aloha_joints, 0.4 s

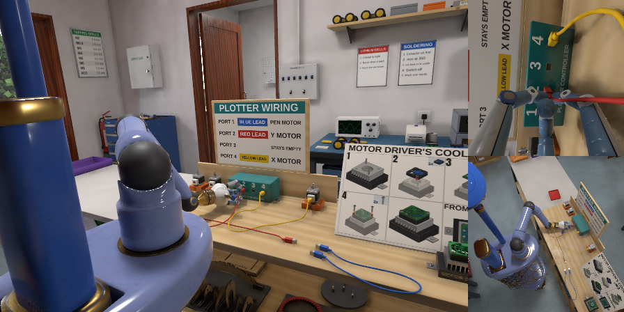R joints -56 77 -30 107 -120 58 38, 630 103 50, 94 -31 -12, 1 39 -92, 11, tips 0 -4 134, 4 15 140, 18 -10 95. Torso joints 580. Base. Camera -372 -489 485, 83 51 -24, 51 -86 -6
[-0.976, 1.348, -0.521, 1.872, -2.087, 1.009, 0.662, 0.08, 0.000, -0.004, 0.134, 0.004, 0.015, 0.140, 0.018, -0.010, 0.095, 0.580, 0.000, 0.000, 0.000]

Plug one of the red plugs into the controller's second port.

[-0.976, 1.354, -0.521, 1.862, -2.085, 1.016, 0.661, 0.00, 0.000, 0.008, 0.128, -0.004, -0.004, 0.132, 0.018, -0.010, 0.095, 0.579, 0.000, 0.000, 0.000]
